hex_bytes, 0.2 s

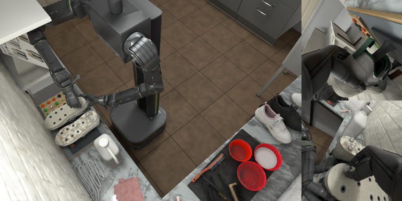R -409 1085 581, 5 100 4, 39 2 -92, 7, tips 11 24 105, 15 50 105, 6 38 58, -9 35 52, -18 34 47. L -425 1146 609, -78 -7 -62, 62 0 -78, 66, tips 14 7 104, 18 -70 106, 4 -74 106, -10 -75 102, -23 -74 92. Base. Camera 1271, 0 87 49, 100 0 0

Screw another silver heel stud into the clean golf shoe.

800800800800800800FFF7E573E83E7D88BB83D8008008008008008008008008008008008008008008005F2800800800800800800800800800800800800800800800800800800
